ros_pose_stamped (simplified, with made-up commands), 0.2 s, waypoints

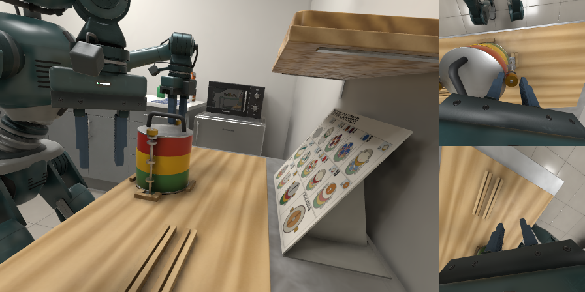R 435 -298 1001, 0 0 -100, -76 -65 0, 34. L 410 88 1003, 0 -1 -100, 32 95 -1, 34. Base. Camera 650 -600 1127, -14 96 -26, 98 18 11
right_pose: {position: {x: 0.4352, y: -0.2981, z: 1.0013}, orientation: {x: 0.907, y: -0.421, z: 0.000, w: 0.002}}
right_gripper: {position: 0.0342}
left_pose: {position: {x: 0.4096, y: 0.0880, z: 1.0030}, orientation: {x: -0.164, y: -0.986, z: 0.005, w: 0.001}}
left_gripper: {position: 0.0342}
base: {forward: 0.0000, left: 0.0000, turn_left: 0.000}

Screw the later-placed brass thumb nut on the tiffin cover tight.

right_pose: {position: {x: 0.4349, y: -0.2983, z: 1.0011}, orientation: {x: 0.907, y: -0.421, z: -0.001, w: 0.002}}
left_pose: {position: {x: 0.4094, y: 0.0878, z: 1.0025}, orientation: {x: 0.072, y: -0.997, z: 0.005, w: -0.001}}
base: {forward: 0.0002, left: 0.0000, turn_left: 0.000}
